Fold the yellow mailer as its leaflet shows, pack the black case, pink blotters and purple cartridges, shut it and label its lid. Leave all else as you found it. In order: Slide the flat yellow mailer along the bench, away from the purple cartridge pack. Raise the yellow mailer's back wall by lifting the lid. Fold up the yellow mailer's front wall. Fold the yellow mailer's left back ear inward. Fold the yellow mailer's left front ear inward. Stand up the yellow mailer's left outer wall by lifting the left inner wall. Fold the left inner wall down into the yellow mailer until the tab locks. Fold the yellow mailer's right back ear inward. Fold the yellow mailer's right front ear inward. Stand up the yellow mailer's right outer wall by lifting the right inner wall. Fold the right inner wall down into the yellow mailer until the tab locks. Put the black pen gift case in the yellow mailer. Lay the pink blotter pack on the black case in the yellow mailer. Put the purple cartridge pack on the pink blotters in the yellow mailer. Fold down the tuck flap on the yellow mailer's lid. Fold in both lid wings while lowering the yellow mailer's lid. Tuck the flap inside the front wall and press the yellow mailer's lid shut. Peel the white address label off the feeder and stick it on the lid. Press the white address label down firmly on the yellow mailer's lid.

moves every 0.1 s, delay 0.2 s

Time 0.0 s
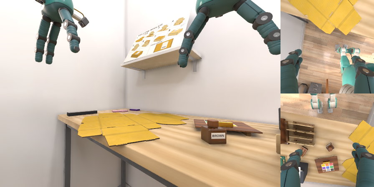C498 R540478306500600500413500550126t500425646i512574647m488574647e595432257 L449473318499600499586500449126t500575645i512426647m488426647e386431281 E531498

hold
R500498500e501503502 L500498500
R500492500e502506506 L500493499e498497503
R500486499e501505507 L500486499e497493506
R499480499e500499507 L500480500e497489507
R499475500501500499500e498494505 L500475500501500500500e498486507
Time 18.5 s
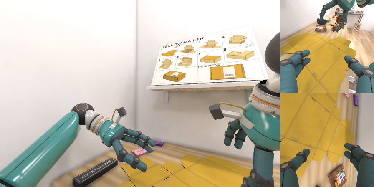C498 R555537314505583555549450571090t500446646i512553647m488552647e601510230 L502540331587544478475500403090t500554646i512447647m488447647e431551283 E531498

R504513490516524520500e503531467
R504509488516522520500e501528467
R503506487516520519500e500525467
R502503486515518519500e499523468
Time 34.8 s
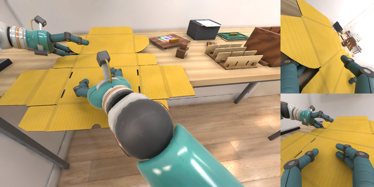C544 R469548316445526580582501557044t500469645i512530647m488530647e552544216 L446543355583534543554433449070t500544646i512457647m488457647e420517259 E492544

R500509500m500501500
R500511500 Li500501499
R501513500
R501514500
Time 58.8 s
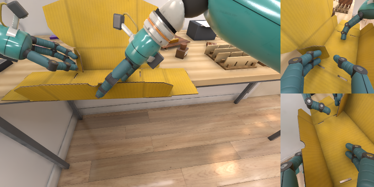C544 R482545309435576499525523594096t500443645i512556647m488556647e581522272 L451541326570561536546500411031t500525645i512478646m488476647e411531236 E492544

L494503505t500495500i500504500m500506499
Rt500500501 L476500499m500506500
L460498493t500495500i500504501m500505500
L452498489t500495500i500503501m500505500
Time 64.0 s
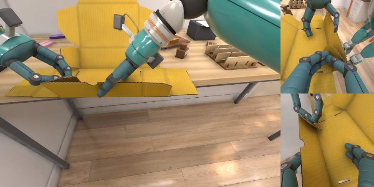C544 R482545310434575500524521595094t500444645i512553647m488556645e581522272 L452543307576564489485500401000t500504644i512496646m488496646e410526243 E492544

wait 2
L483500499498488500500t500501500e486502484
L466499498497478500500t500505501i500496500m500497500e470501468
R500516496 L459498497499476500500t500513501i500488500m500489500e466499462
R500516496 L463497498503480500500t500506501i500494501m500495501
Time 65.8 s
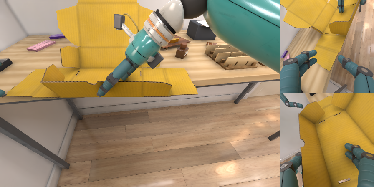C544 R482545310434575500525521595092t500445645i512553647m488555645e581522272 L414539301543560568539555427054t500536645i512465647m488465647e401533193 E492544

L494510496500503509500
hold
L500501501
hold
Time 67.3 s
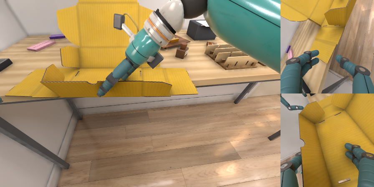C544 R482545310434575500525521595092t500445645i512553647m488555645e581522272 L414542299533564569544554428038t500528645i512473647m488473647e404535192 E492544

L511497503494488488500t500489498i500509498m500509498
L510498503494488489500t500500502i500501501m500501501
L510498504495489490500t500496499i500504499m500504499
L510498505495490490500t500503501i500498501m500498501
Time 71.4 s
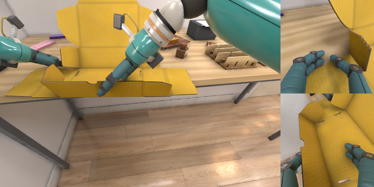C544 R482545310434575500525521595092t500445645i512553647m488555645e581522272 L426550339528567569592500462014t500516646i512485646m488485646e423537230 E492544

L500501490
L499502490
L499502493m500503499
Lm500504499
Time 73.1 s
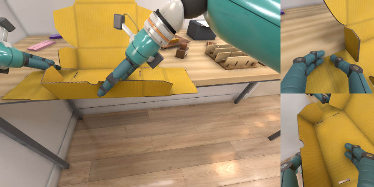C544 R482545310434575500525522595092t500445645i512553647m488554645e581522272 L426549333528566569592500462015t500516646i512485646m488483648e423539226 E492544

L500493506m500509496
L500488503t500504500i500496500m500502498
L501487495t500512500i500487500m500485501
L502489485t500520500i500480500m500476503e504504491
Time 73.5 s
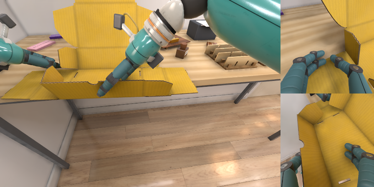C544 R482545310434575500524522595092t500445645i512553647m488554645e581522272 L426547335529567568592500461012t500517646i512485646m488492644e422538229 E492544

L505490472m500477502
L507491463m500485501
L508492458
L507494459500500499500
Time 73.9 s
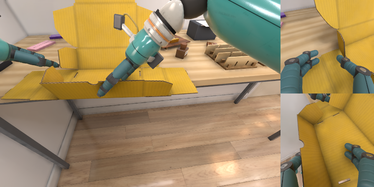C544 R482545310434575500524522594092t500445645i512553647m488554645e581522272 L428542323529567568592500461052t500536646i512466647m488468646e424540221 E492544

L506496467
L504498476
L502499486
L500501493500501501500
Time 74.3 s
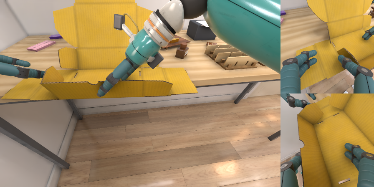C544 R482545310434575500524522595091t500445645i512553647m488554645e581522272 L431539309529567568592500461055t500537646i512465646m488465646e426543210 E492544

L499501498500502501500
L498501498501502502500
L497501498501503503500
L497502497501504503500
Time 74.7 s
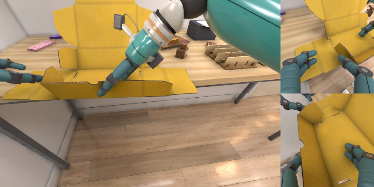C544 R482545310434575500525522594091t500445645i512553647m488553645e581522272 L431539306529567568591502460055t500537646i512465646m488465646e425543207 E492544

L496502498502505503500
L495502498502505504500
L495502498503506505500
L494501499503506506500
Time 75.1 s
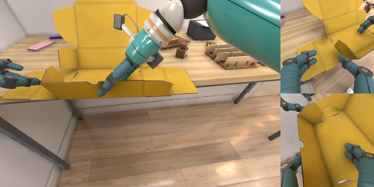C544 R482545310434575500525522594091t500445645i512553647m488554645e581522272 L429539304530567568588508454055t500537646i512465646m488465646e422542205 E492544

L493502499503507507500
L493502499503508507500
L492503499504509507500
L491502499505509508500
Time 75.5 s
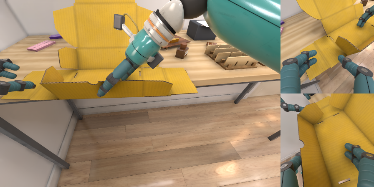C544 R482545310434575500525522594091t500445645i512553647m488554645e581522272 L427540303531567568582518445055t500537646i512465646m488465646e418541202 E492544

L490503499505510508500
L489503499505510509500
L488504500505511510500
L487504500505511510500
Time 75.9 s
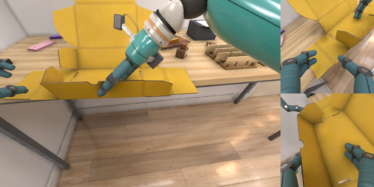C544 R482545310434575500525522594091t500445645i512553647m488554645e581522272 L423540303532565569570532436055t500537646i512465646m488465646e412539199 E492544

L486504500505512510500
L486504500505512511500
L485504500506512511500
L484505500506513511500
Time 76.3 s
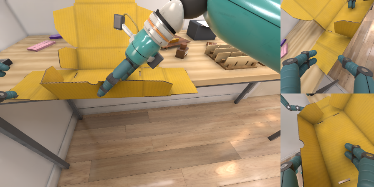C544 R482545310434575500525522594091t500445645i512553647m488554645e581522272 L417542302534565568551548429055t500537646i512465646m488465646e405536197 E492544

L482506500506514511500
L483506501506513511500
L489504501504508507500
hold
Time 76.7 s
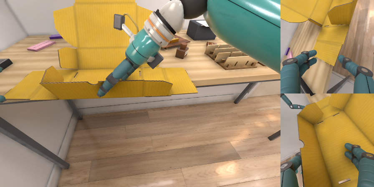C544 R482545310434575500525522594091t500445645i512553647m488554645e581522272 L410543302536565567528561426055t500537646i512465646m488465646e398532194 E492544

hold
hold
L501514497500498500500e510506494
L502527494500497500500e516509487
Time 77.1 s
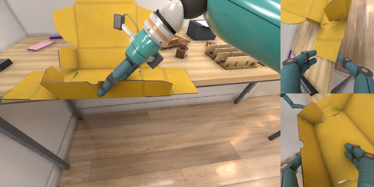C544 R482545310434575500525522595091t500445645i512553647m488554645e581522272 L409544302536565567525563426055t500537646i512465646m488465646e397531194 E492544

L502527495e514508488
L501518499500498500500
L500509505
L500504511
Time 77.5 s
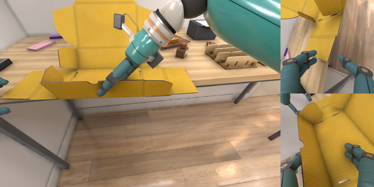C544 R482545310434575500525522595091t500445645i512553647m488554645e581522272 L410553300534565568527563427055t500537646i512465646m488465646e403534190 E492544

L499501519
L499500523
L499500517
hold
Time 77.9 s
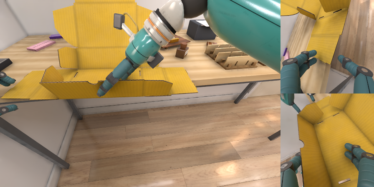C544 R482545310434575500525522595091t500445645i512553647m488553645e581522272 L410553307534564568528563427055t500537646i512465646m488465646e402534196 E492544

hold
hold
hold
L499490503
L499480505t500502500i500497500m500497500
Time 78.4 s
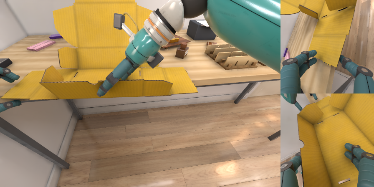C544 R482545310434575500525522595091t500445645i512553647m488553645e581522272 L410553308534565568528563427055t500537646i512465646m488465646e402534198 E492544

L499477506498499498500
L499479505497497495500t500502500
L499481504496495492500
L499483504495494491500t500504499i500496500m500496500
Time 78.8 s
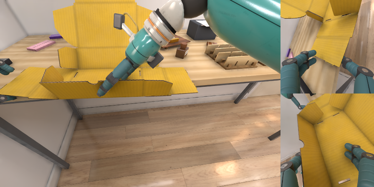C544 R482545310434575500525522594091t500445645i512553647m488553645e581522272 L409545309534565568530561427059t500539646i512463646m488463646e399532202 E492544

L499484505494494490500t500511499i500490500m500490500
L500485506494494490500t500512499
L501486506493494490500t500510499
L502486506493495490500t500506500
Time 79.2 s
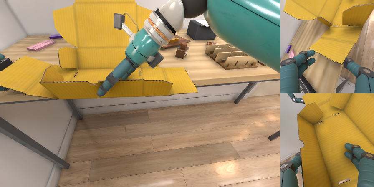C544 R482545310434575500525522594091t500445645i512553647m488553645e581522272 L409538311537565566544551426073t500547645i512457647m488457646e397531207 E492544

L502488506493495489500
L502489507493495489500t500503500i500496500m500496500
L503490507494495490500t500511499i500488500m500488500e503499516
L504491507493494490500t500511499e504499515
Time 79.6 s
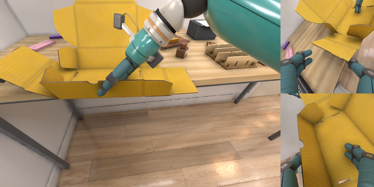C544 R482545310434575500525522594091t500445645i512553647m488553645e581522272 L410532313543565563556535425086t500556645i512453646m488453646e396530213 E492544

L506492508493494490500t500509500
L506493508492495491500t500505500
L507494507492495491500t500502500
L507495507493495492500t500499500
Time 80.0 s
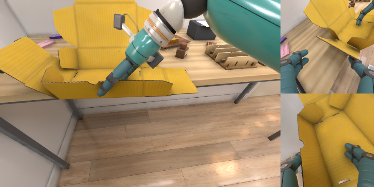C544 R482545310434575500525522594091t500445645i512553647m488553645e581522272 L412528316547564560566519428108t500567644i512441647m488442646e397529220 E492544

L505498505495496494500
Lt500498501
Lt500497501
Lt500497501
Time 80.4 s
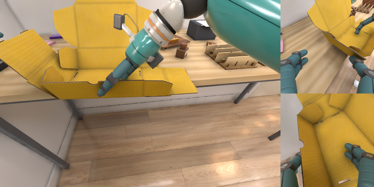C544 R482545310434575500525522594091t500445645i512553647m488553645e581522272 L415526317550565557572506431108t500566644i512441647m488441646e398528223 E492544

R500516497493501500500 Lt500497501
R498516497493506500500 Lt500497501
R496516498493512500500 Lt500497500
R495516498492514500500
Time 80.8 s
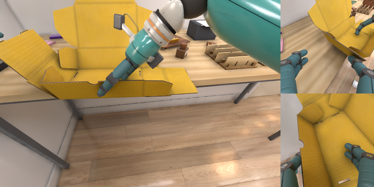C544 R482545310434575501526522594091t500445645i512553647m488553645e581523271 L415526317550565558572506431105t500563646i512441647m488441646e398528223 E492544

R495516499492515500500 Lt500498500
R495516499493516501500
R495517499493515501500m500502501
R497517498493510501500
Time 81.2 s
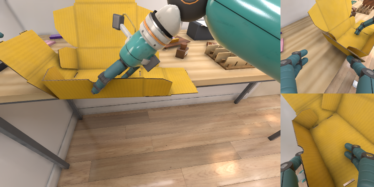C544 R480545312435575514544522587091t500445645i512553647m488553645e579526268 L415526317550565558572506431102t500560646i512441647m488441646e398528223 E492544

Lt500501500
hold
hold
L509500504495498496500t500502499
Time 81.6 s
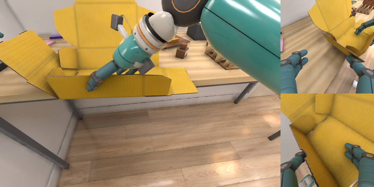C544 R479545312437574521553522582092t500444645i512553647m488553645e577528266 L415526317550565558572506431101t500559646i512441647m488441646e398528223 E492544

L517500507490497491500
L521501509488497489500
L520502509490497489500
L518502510493498490500
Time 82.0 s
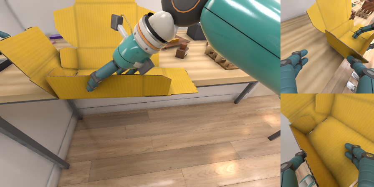C544 R479545312437574521553522582092t500444645i512553647m488553645e577528266 L421526319555565552574491433103t500561645i512441647m488441646e400528228 E492544

L516503512494499491500
L515505514495499491500
L514507514496500490500
L513508514495500489500
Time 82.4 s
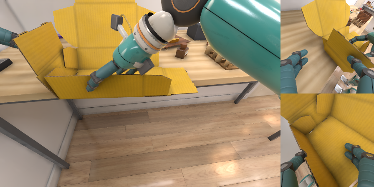C544 R479545312437574521553522582092t500444645i512553647m488553645e577528266 L428527324563562547573474436103t500561645i512441647m488441646e404528234 E492544

L511508514494501489500
L510507514493502488500
L509508514493502487500t500500501
L509508514493502486500
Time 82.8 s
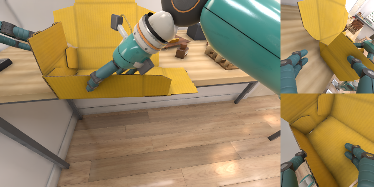C544 R479545312437574521553522582092t500444645i512553647m488553645e577528266 L433530329574553541565457438103t500561645i512441647m488441646e408527240 E492544

L509508514493503486500
L510508513495503488500
L510509512496503490500
L511509511497503491500t500499500
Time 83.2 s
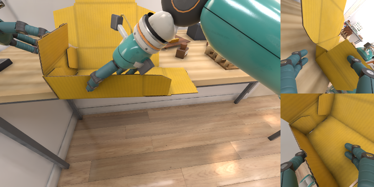C544 R479545312437575521553522582092t500444645i512553647m488553645e577528266 L437532334585540533552439440104t500562646i512441647m488441646e411524247 E492544

L512508511499504492500
L512508509500504493500t500498500
L511507507501504495500
L511506505502507497500t500497500
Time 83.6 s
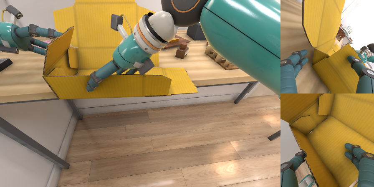C544 R479545312437575521553522582092t500444645i512553647m488553645e577528266 L442535338592529526539432438104t500562645i512441647m488441646e414520253 E492544

L511505503503511499500
L509503501504513501500
L507503498504512503500
L504502494505508504500t500499501
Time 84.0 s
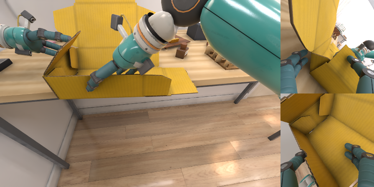C544 R479545312437575521553522582092t500444645i512553647m488553645e577528266 L447536338596525513527433430102t500560645i512441647m488441646e415513261 E492544

L503502490505504505500
L503502486504502505500
L503501485504500504500
L502501484504498503500
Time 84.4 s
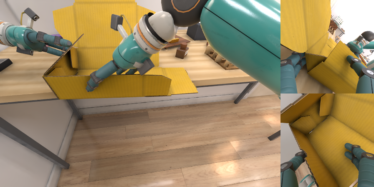C544 R479545312437574521553522582092t500444645i512553647m488553645e577528266 L448537334595530507525440424103t500560646i512441647m488439646e415515260 E492544

L501501484504497502500m500503501
L501502484504496500500m500504501
L501503485504495499500t500500499
L500503489t500501499m500506501
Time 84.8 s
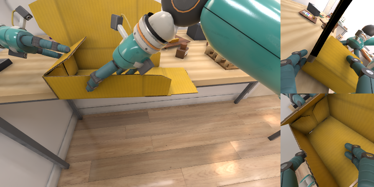C544 R479545312437574521553522582092t500444645i512553647m488553645e577528266 L449536328594532513529446421104t500560646i512441647m488436646e416524250 E492544

L500502495500499500500m500509502
Lm500511502
L500502498m500512503
L500502498499499500500m500513503
R501516498493500501500 Lm500514503
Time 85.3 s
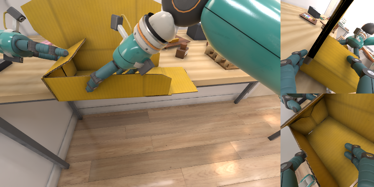C544 R479546312437575520553523582093t500443645i512553647m488552645e578528266 L449536326593532516531448420106t500560645i512441647m488435645e416527246 E492544

R501516498493498501500 Lt500500501m500515503
R501516498493498501500 Lt500500501m500516502
R501516497494498501500 Li500501500m500509502
Lt500495501i500504501m500506502
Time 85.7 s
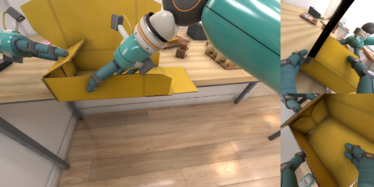C544 R479546312436575518551523583093t500443645i512553647m488552645e578527267 L449536326593532517532449420106t500562645i512441647m488436646e416527246 E492544

R501516498 Lt500492501i500506501m500507502
Lm500507502
hold
hold
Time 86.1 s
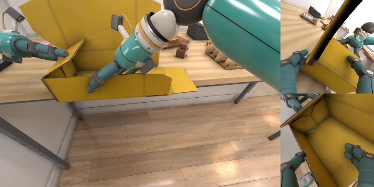C544 R479546312436575518550523584092t500443645i512553647m488552645e578527267 L449536325593532517532449420102t500560646i512445647m488436646e416527246 E492544

Lt500497501i500499500m500507502
L501502499500499501500t500499500i500498500m500506501
L501503495502497504500t500501500m500505501
L502504493504494507500i500497500m500504501
